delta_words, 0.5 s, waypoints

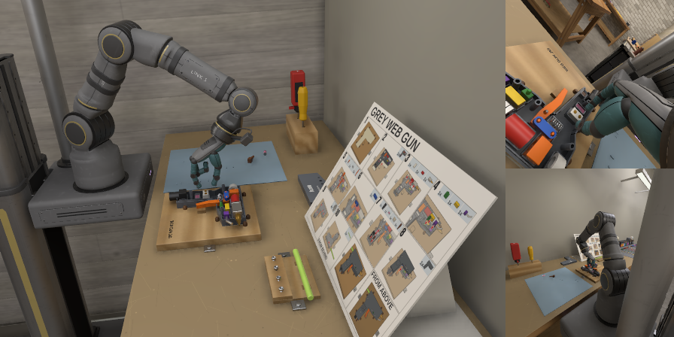R -139 472 950, 1 100 0, -98 1 -18, 13, tips 13 23 104, 12 60 106, 5 38 53. Base. Camera 535, -2 42 91, 100 6 0

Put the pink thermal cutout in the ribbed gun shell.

R right 49 up 16 away 64 ccw 52 open 5t500495500i501501499m500499509 B500500500
